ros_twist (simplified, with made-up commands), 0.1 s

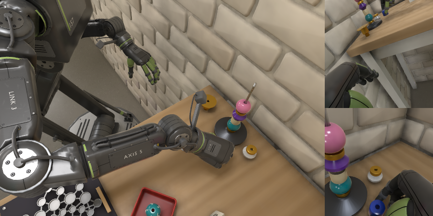R 575 -307 937, 18 45 -87, 93 -38 0, 12, tips 15 28 124, 15 66 125, 6 44 68, -10 40 61, -21 40 55. L 289 -7 862, 16 -28 -95, -87 41 -27, 96, tips 15 12 123, 21 -106 124, 4 -106 125, -13 -107 122, -28 -104 102. Base. Camera 434 -613 1553, -6 56 -83, 99 11 1

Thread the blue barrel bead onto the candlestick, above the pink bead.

right_twist: {linear: {x: 0.000, y: 0.005, z: 0.245}, angular: {x: 0.00, y: 0.00, z: 0.00}}
right_gripper: {position: 0.000}
right_thumb: {thumb_x: 0.000, thumb_y: 0.000, thumb_z: 0.000}
right_index: {index_x: 0.000, index_y: 0.000, index_z: 0.000}
right_middle: {middle_x: 0.000, middle_y: 0.000, middle_z: 0.000}
right_ring: {ring_x: 0.000, ring_y: 0.000, ring_z: 0.000}
right_little: {little_x: 0.000, little_y: 0.000, little_z: 0.000}
left_twist: {linear: {x: 0.000, y: 0.000, z: 0.000}, angular: {x: 0.00, y: 0.00, z: 0.00}}
left_gripper: {position: 0.096}
left_thumb: {thumb_x: 0.000, thumb_y: 0.000, thumb_z: 0.000}
left_index: {index_x: 0.000, index_y: 0.000, index_z: 0.000}
left_middle: {middle_x: 0.000, middle_y: 0.000, middle_z: 0.000}
left_ring: {ring_x: 0.000, ring_y: 0.000, ring_z: 0.000}
left_little: {little_x: 0.000, little_y: 0.000, little_z: 0.000}
cmd_vel: {linear: {x: 0.000, y: 0.000}, angular: {z: 0.00}}
